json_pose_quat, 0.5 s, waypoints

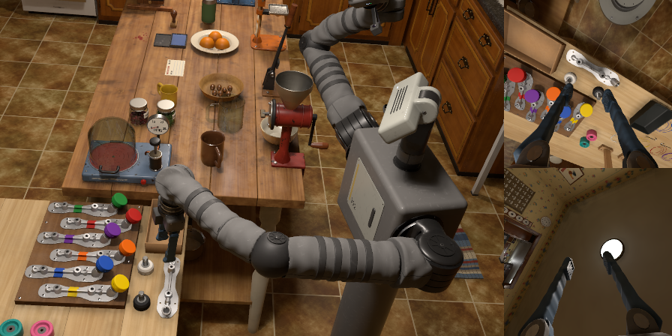R 163 -295 791, 79 36 49, -60 63 50, 62. L 601 -103 113, 9 -6 -99, -14 99 -8, 62. Camera 712 994 1346, -22 -73 -65, -97 21 9
{"right": {"position": [0.163, -0.295, 0.791], "rotation": [0.749, 0.048, 0.501, 0.430], "gripper": 0.062}, "left": {"position": [0.601, -0.103, 0.113], "rotation": [0.043, -0.074, 0.996, -0.035], "gripper": 0.062}}

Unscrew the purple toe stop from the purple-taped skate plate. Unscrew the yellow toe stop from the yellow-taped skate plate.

{"right": {"position": [0.298, -0.263, 0.692], "rotation": [0.618, 0.021, 0.718, 0.320]}, "left": {"position": [0.670, -0.082, 0.080], "rotation": [0.231, 0.204, 0.951, 0.018]}}
